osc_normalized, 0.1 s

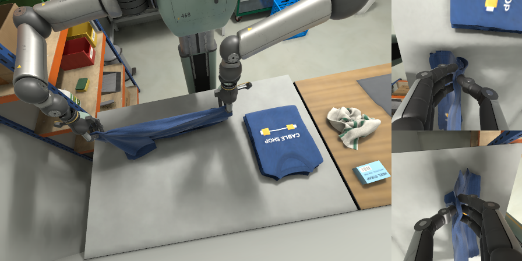R 401 -553 1022, 0 0 -100, -100 1 0, 4, tips 0 -9 142, 23 11 145, 0 12 146, -23 10 145. L 398 45 1011, 0 0 -100, 100 -1 0, 3, tips 0 9 143, 23 -7 145, 0 -12 146, -23 -9 145. Base. Camera 817 -100 1709, -43 -1 -90, 18 98 -10

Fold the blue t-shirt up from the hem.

[-0.013, 0.003, 0.008, 0.000, 0.000, 0.000, 1.00, 0.000, 0.000, 0.000, 0.000, 0.000, 0.000, 0.000, 0.000, 0.000, 0.000, 0.000, 0.000, -0.017, -0.002, 0.007, 0.000, 0.000, 0.000, 1.00, 0.000, 0.000, 0.000, 0.000, 0.000, 0.000, 0.000, 0.000, 0.000, 0.000, 0.000, 0.000, 0.000, 0.000, 0.000]
